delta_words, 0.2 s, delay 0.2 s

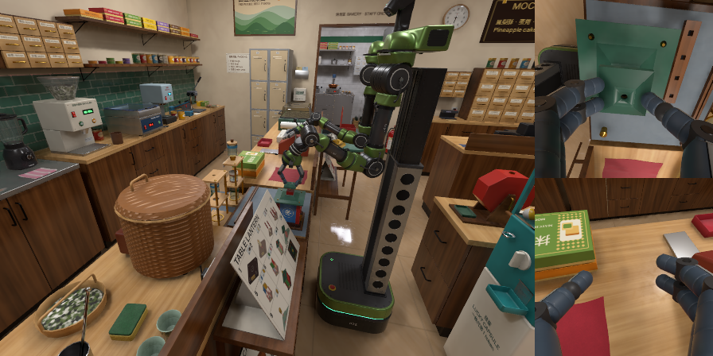R 146 472 1731, -74 53 41, 40 -14 90, 65, tips 0 -42 145, 12 41 146, -12 41 146. L 117 502 1037, 1 100 0, -97 1 22, 37, tips 0 27 144, 12 -28 146, -12 -28 147. Base. Camera 1611, 1 42 91, 100 -1 0

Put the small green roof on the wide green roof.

R right 0 tipaway 0 open 1t500500500i500500500m500500500 L right 1 down 4 close 15t500478491i500519494m500519494 B500500500
